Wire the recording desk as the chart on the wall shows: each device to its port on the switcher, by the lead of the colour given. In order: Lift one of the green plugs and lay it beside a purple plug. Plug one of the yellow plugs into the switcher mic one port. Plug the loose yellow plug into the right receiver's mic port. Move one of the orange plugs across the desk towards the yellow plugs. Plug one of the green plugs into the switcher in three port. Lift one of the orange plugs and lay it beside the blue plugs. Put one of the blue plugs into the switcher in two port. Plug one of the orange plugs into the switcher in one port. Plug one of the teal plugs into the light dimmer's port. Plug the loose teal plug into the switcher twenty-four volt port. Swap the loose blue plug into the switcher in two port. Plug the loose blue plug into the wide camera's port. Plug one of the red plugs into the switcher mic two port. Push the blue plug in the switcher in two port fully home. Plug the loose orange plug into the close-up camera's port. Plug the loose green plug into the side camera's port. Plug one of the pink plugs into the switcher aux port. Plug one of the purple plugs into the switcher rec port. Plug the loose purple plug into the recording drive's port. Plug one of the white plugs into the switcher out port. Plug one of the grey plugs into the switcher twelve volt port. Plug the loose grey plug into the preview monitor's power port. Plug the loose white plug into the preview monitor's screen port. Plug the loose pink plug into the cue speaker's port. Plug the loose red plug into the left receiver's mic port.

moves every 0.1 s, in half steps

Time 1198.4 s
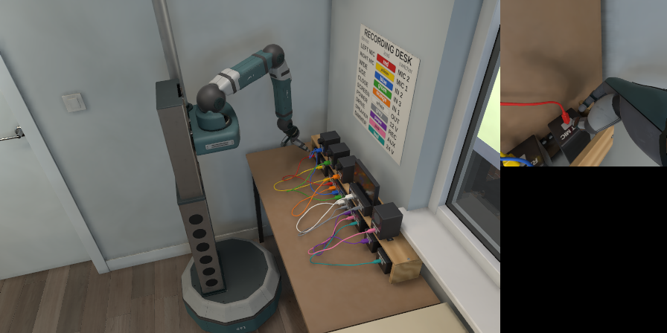C537 R546788656571568482477547586008t515531624i515563625m506543574e508649635

R516534485500504500500
R518534484500506500500t500499500
R517524490
R514516495500502500500
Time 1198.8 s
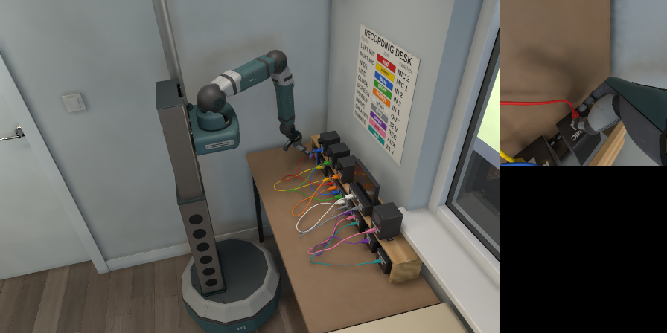C537 R550794654570568479480547586009t515530625i515563625m506543574e511656633

R509512496500502500500
R507506498
hold
hold
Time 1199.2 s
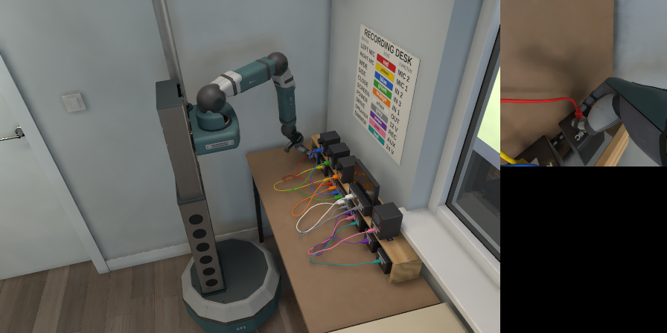C537 R551796653570568479481547586009t515530625i515563625m506543574e512657633

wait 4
Rt500506500i500495500
hold
Ri501495500
Rt500500499i501495500
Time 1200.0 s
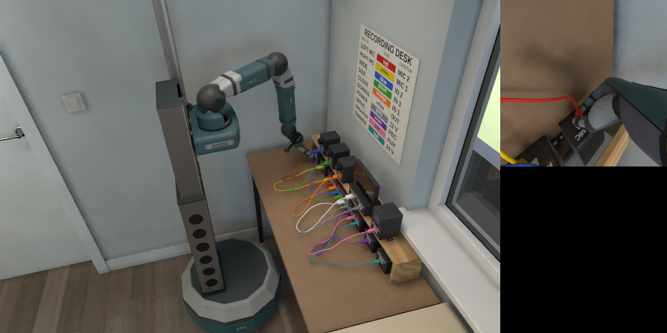C537 R551796653570568479481547586003t515534625i516559626m506544574e512657633

Rt500502500i500499500
Rt501510497i501492497m500500499
Rt502518494i502486494m500500497
Rt502522491i503481491
